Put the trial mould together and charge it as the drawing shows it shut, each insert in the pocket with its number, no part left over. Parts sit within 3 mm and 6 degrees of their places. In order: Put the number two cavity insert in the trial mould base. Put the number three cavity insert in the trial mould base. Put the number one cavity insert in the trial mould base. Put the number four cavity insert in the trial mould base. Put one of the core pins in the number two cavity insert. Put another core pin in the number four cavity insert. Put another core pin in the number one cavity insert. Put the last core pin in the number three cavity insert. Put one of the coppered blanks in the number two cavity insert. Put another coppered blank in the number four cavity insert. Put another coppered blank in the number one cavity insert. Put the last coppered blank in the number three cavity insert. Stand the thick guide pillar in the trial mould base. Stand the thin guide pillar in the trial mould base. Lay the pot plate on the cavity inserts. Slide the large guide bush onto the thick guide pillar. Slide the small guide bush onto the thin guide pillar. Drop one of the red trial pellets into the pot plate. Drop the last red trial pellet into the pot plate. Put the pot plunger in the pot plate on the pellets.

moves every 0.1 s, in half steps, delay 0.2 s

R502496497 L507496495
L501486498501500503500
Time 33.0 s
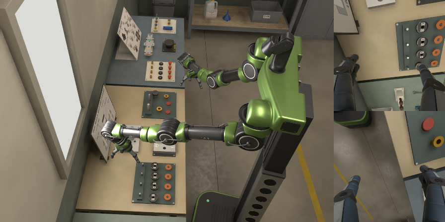C547 R561894683500600500403500526126t500425646i512574647m488574647e591821616 L456876506500600500597500475126t500575645i512426647m488426647e516788484

L490472501502500505500
R502498497 L473446508504500509500e486472504
L456422512505500512500
L445400517506500517500
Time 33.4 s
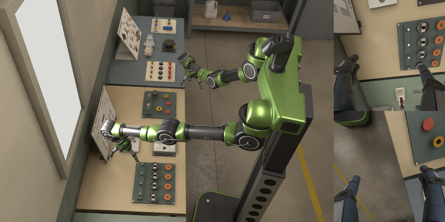C547 R561894683500600500403500526126t500425646i512574647m488574647e591821616 L454872507498600500597502475126t500575645i512426647m488426647e516788484

L441390519506500517500
L441386519507500520500
L442380518507500520500
L446378515507500520500
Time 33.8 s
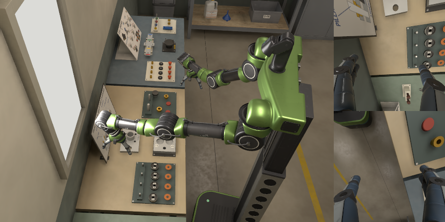C547 R561895683500600500403500526126t500425646i512574647m488574647e591821616 L444858510489599504596511475126t500575645i512426647m488426647e513780485

L451376514507500520500e483426506
Re496498503 L454376513508500518500e486424504
L458374513508500518500e490424501
L462372511507500520500e489430503
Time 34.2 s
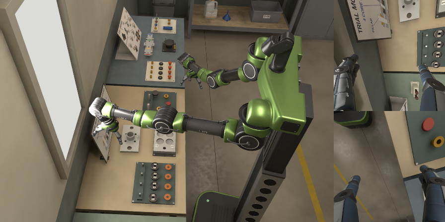C547 R561894683500600500403500526126t500425646i512574647m488574647e591820617 L432835514477597508594524476126t500575645i512426647m488426647e510766486

Re496496503 L465370510507500520500
Re497498501 L468370507507500520500e497432501
L473372508507500520500e496430503
L476370505505500519500e501424498
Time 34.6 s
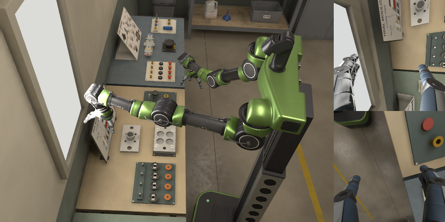C547 R561894683500600500403500525126t500425646i512574647m488574647e591820617 L424816517467594511591534477126t500575645i512426647m488426647e509758486

L482374504506500517500e505434498
L487394502506500515500e505448498
Re495496504 L494418499505500512500e503460499
L499448497502500508500
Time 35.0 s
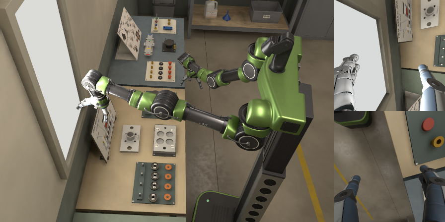C547 R561894683500600500403500526126t500425646i512574647m488574647e591820617 L418792519457589515586546478126t500575645i512426647m488426647e509744486

L503468495502500505500
L505480496
L507490495
hold
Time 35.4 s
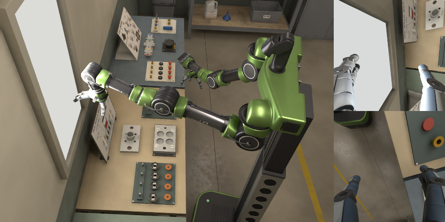C547 R561894683500600500403500526126t500425646i512574647m488574647e591821616 L417785519453587516584549479126t500575645i512426647m488426647e510740486

hold
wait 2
B500500501
B498498508
B495494520
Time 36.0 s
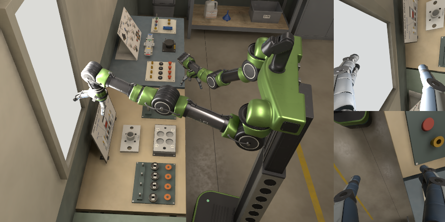C547 R561894683500600500403500525126t500425646i512574647m488574647e591821616 L417784519453587516584549479126t500575645i512426647m488426647e510739486

B491490534
B487487546
L515496494 B485484556
B483482565
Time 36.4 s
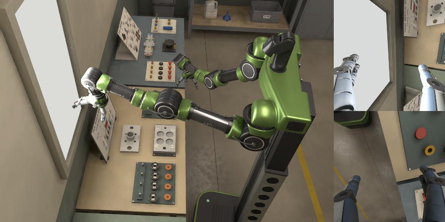C547 R548895678500600500401500516126t500425646i512574647m488574647e585821615 L420785502452587511586549487126t500575645i512426647m488426647e517739477

B482480571
B481478575
B480477577
B481478576
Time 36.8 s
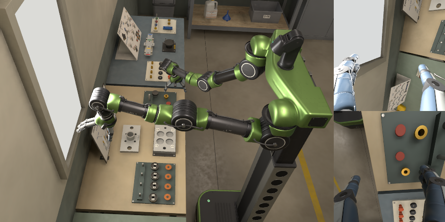C547 R528894666500600500400500499126t500425646i512574647m488574647e576821611 L433784470451587503587549502126t500575645i512426647m488426647e529739465

B482480571
B483482565
B485484557
B488487546
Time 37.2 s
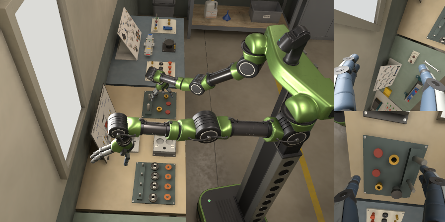C547 R504895647500600500403500477126t500425646i512574647m488574647e563821604 L454784435451587492584549521126t500575645i512426647m488426647e550739451

B492491533
B495495520
hold
hold
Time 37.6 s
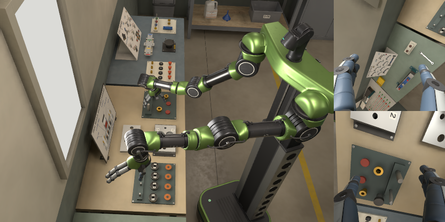C547 R493894633500600500406500465126t500425646i512574647m488574647e556821597 L471784417452587486581549532126t500575645i512426647m488426647e566739443

hold
hold
hold
hold
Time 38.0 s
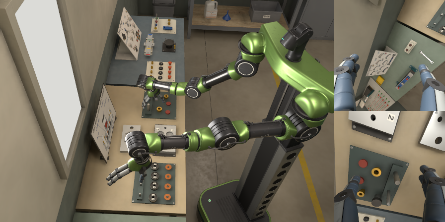C547 R492895633500600500407500464126t500425646i512574647m488574647e556821596 L470784416453587486581549532126t500575645i512426647m488426647e566739443

hold
hold
hold
hold
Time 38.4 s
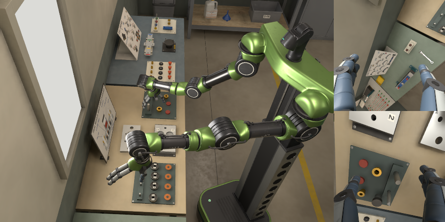C547 R493895633500600500406500465126t500425646i512574647m488574647e556821596 L471784417453587486581549532126t500575645i512426647m488426647e566739443

L512502500
Re497506501 L512508500e500512500
Re498514499 L511514501e500516500
L511514501e503518499
R503498499
hold
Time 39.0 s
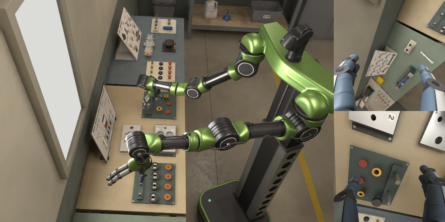C547 R493895633500600500407500465126t500425646i512574647m488574647e556822596 L471786416453587486581549532126t500575645i512426647m488426647e566740443

hold
hold
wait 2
R503498499e495500502 L512502500e500504500
Re495502502
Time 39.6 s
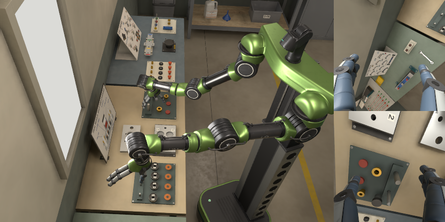C547 R493895633500600500406500465126t500425646i512574647m488574647e556823596 L471786417453587486581549532126t500575645i512426647m488426647e566741443

hold
hold
hold
R494504485500492500500t500506500i500494500m500494500
R486510467500484500500t500512500i500488500m500488500
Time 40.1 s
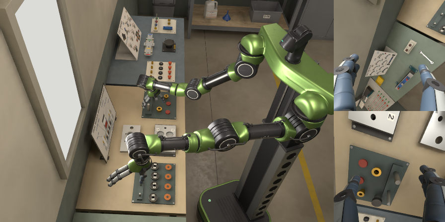C547 R493895633500600500406500465126t500425646i512574647m488574647e556824596 L471787416453587486581549532126t500575645i512426647m488426647e566741443

R476518441501472498500t500511500i500489500m500489500
R470526419499464497500t500511499i500490499m500490499
R467530399499456497500t500511500i500489500m500489500
R469530388498454495500t500511500i500489500m500489500
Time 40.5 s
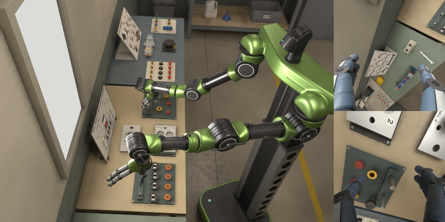C547 R489898625501600500412501452106t500438646i512561647m488561647e554823592 L471787417453587486581549532126t500575645i512426647m488426647e566741443

R476526381498452495500t500512500i500488500m500488500
R480522376497452494500t500511500i500489500m500489500
R487518373497452494500t500511500i500489500m500489500
R490514371495454493500t500501500i500499500m500499500
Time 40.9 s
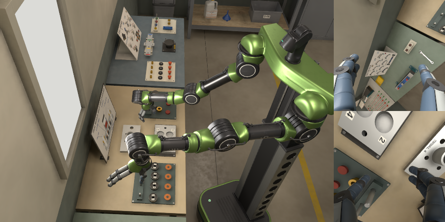C547 R484903608504600500426503433081t500450646i512549647m488549647e551822585 L471787416453587486581549532126t500575645i512426647m488426647e566741443

R494510368495454493500t500507500i500495500m500495500
R496506365497454494500t500503500
R500504362498452492500t500505500i500495500m500495500
R502500361498452492500i500499500m500499500
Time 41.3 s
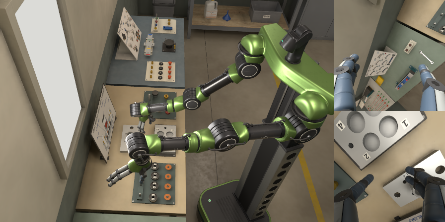C547 R482906584510600500451504413065t500459646i512541647m488541647e550822571 L471787416453587486581549532126t500575645i512426647m488426647e566741443

R504496362499452493500t500511498i500492499m500492499
R509492363498452495500t500502500i500497500m500497500
R509490363500452496500t500507499i500494499m500494499
R510488364499452497500t500496500i500501500m500501500
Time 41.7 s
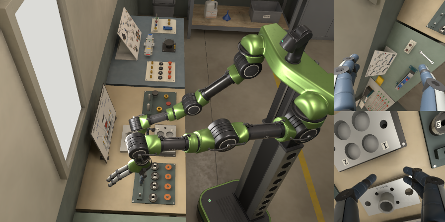C547 R482906560514599503478506403052t500466645i512535646m488535646e549820559 L471787416453587486581549532126t500575645i512426647m488426647e566741443

R512488364499452497500t500497500
R514488365500452500500
R515486368500452500500
R518488370499452502500
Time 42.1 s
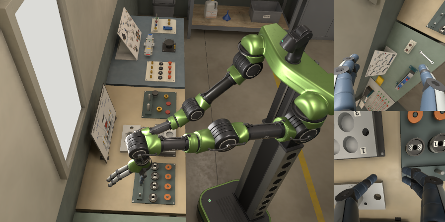C547 R483905537514599507506506400055t500463645i512536646m488536646e550816546 L471787416453587486581549532126t500575645i512426647m488426647e566741443

R522488372499452502500
R525492374498452503500
R527492380497454505500
R531494384495454504500
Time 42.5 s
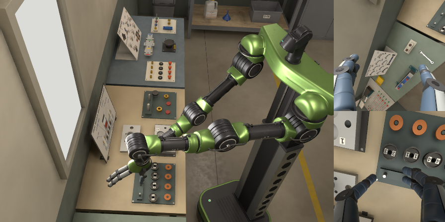C547 R485903514511599511534506406056t500463645i512536646m488536646e551810533 L471787416453587486581549532126t500575645i512426647m488426647e566741443

R535498389493454505500
R538502393493452505500e521472443
R539508398491452504500e529488452
R542512402490452506500e526490457
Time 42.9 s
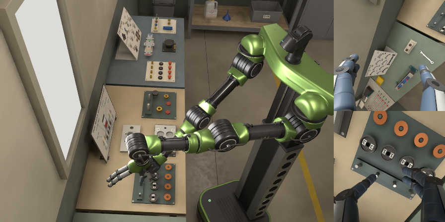C547 R489904497506599511555505417056t500463645i512536646m488536646e554806525 L471787416453587486581549532126t500575645i512426647m488426647e566741443

R543522412488454505500e536514472
R544526422486458504500e532514477
R539526439487466502500e525510484
R529520457490474501500e514502487
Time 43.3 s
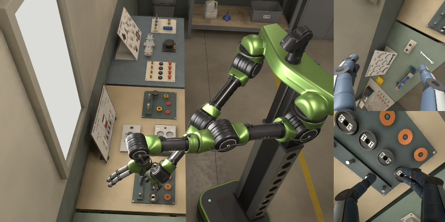C547 R495907479501600506576503435056t500463645i512536646m488536646e559805517 L471787416453587486581549532126t500575645i512426647m488426647e566741443

R521514475493482501500
R514508487495488502500
hold
R506498501
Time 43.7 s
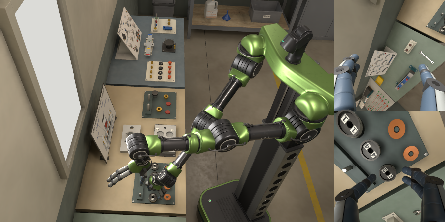C547 R500911471500600501585500448056t500463645i512536646m488536646e564806515 L471787416453587486581549532126t500575645i512426647m488426647e566741443

R506496506498500499500
hold
hold
hold
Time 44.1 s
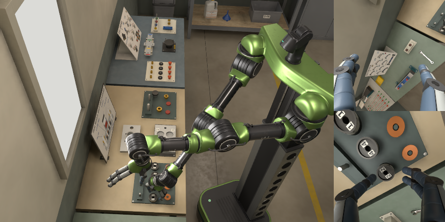C547 R500912470500600500586500449056t500463645i512536646m488536646e564807515 L471787416453587486581549532126t500575645i512426647m488426647e566741443

hold
hold
R505494507
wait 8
Re489484491 L510500506
Re485474487 L510502506
R504492505e484472484 L510504506
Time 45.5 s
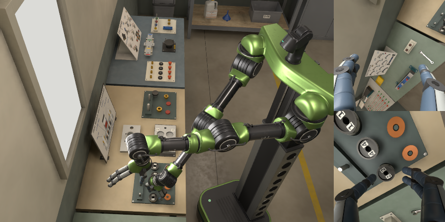C547 R500912470500600500586500448056t500463645i512536646m488536646e564807515 L471787416453587486581549532126t500575645i512426647m488426647e566741443

Re486480488 L510506506
Re489488491
Re493496496 L510504506
R503496506e498504499
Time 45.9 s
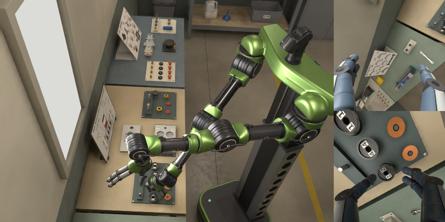C547 R500911470500600500586500448056t500463645i512536646m488536646e561802512 L471787416453587486581549532126t500575645i512426647m488426647e566742443

Re501510503
L511500504
R504494505
hold
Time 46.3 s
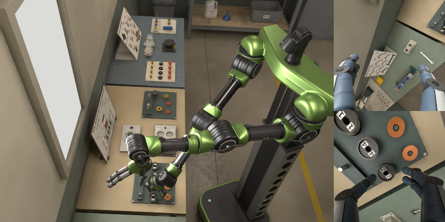C547 R500912471500600500586500448056t500463645i512536646m488536646e560800511 L471788416453587486581549532126t500575645i512426647m488426647e566742443

hold
hold
R498480499502500501500
R494468494504500500500
R493466492506498501500e515540513
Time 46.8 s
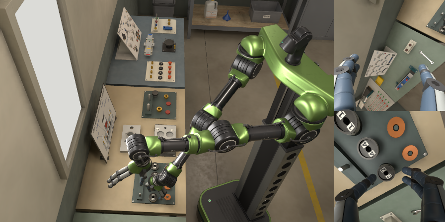C547 R500911471500600500586500448056t500463645i512536646m488536646e560800511 L471788416453587486581549532126t500575645i512426647m488426647e566742443

R497476498e525562525
R502488505504494500500e518550521
R500494509502494501500e507522513
R500500509499492502500e496502503
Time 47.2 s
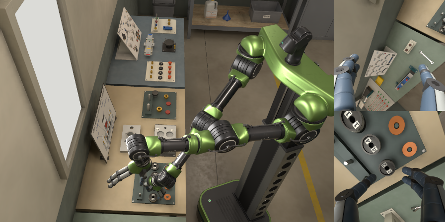C547 R498907469500600503586502449056t500463645i512536646m488536646e563807514 L471788416453587486581549532126t500575645i512426647m488426647e566742443

R495504509496492503500e490494501
R499516513495492502500e484482496 L509500505
R504524518496494500500e489494503
R508524518497494498500e494504506
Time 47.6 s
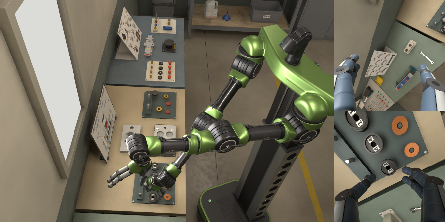C547 R497908469499600503588502453056t500463645i512536646m488536646e563807514 L471788416453587486581549532126t500575645i512426647m488426647e566742443

R510518515497496498500e500512509
Re499508506
R507500508
Re499502502
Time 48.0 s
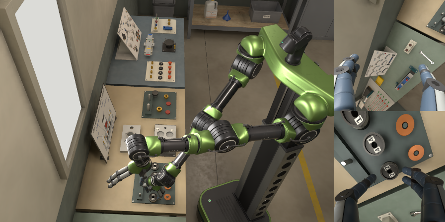C547 R497913471500600500590500456056t500463645i512536646m488536646e562807515 L471788416453587486581549532126t500575645i512426647m488426647e566742443

hold
hold
hold
hold
hold
